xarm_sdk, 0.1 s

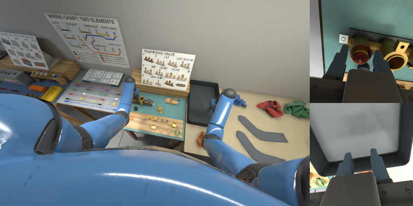R 530 -361 141, 0 0 -100, 0 -100 0, 36. L 580 295 65, 0 0 -100, 0 -100 0, 50. Base. Head 11 60. Camera 96 12 882, 49 9 -87, 19 -98 0
right.set_servo_cartesian([529.8, -360.5, 141.4, -180.0, 0.2, 0.0])
right.set_gripper_position(322)
left.set_servo_cartesian([579.9, 295.2, 65.4, 179.9, 0.1, 0.0])
left.set_gripper_position(454)
base.move(0.0, 0.0, 0.0)
head.move(10.8, 60.2)

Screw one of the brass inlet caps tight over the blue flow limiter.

left.set_servo_cartesian([580.1, 295.1, 74.1, 179.9, 0.1, 0.0])
left.set_gripper_position(508)
base.move(-0.1, -0.1, 0.0)
head.move(10.7, 60.2)
